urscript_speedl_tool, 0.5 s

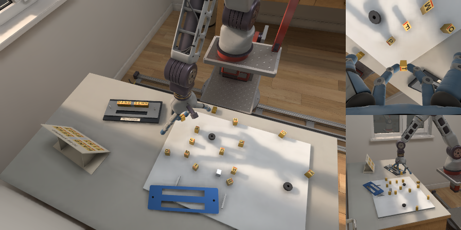R -11 672 452, 1 100 1, -88 1 -47, 126, tips 18 -98 131, 18 104 128, -18 14 149, -18 -15 149. Camera 758, -7 82 57, 100 8 0

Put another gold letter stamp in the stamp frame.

speedl(in_tool([-0.108, 0.120, 0.001, 0.00, 0.01, 1.57]), a=5)
rq_move(0)
set_thumb([0.000, 0.000, 0.000])
set_index([0.000, 0.000, 0.000])
set_middle([0.000, 0.000, 0.000])
set_ring([0.000, 0.000, 0.000])
